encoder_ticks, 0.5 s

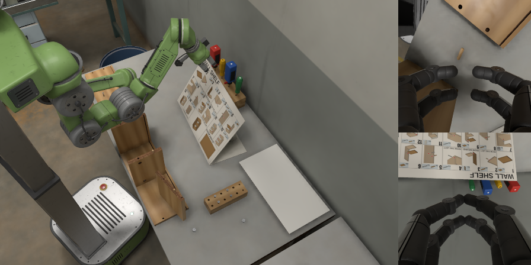R joints 10 -4 77 63 50 -135 -31, 597 -289 440, 49 -9 -87, 31 95 8, 0, tips 18 -7 146, 18 6 146, -18 7 146, -18 -6 146. L joints -36 -14 40 69 45 -120 -89, 369 -31 92, -6 -4 -100, 97 24 -7, 18, tips 18 17 131, 18 -17 130, -18 -17 131, -18 17 130. Torso joints 821. Base. Camera -166 -921 1389, 43 38 -82, 66 -75 0
2160,2005,2922,2764,2614,516,1699,0,18,-7,146,18,6,146,-18,7,146,-18,-6,146,1642,1889,2506,2836,2557,684,1034,18,18,17,131,18,-17,130,-18,-17,131,-18,17,130,821,0,0,2048

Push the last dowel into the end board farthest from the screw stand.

2160,2005,2922,2764,2614,516,1699,0,18,-5,145,18,2,145,-18,3,144,-18,-3,144,1560,1919,2435,2829,2472,779,881,18,18,18,131,18,-17,131,-18,-17,130,-18,17,130,821,0,0,2048
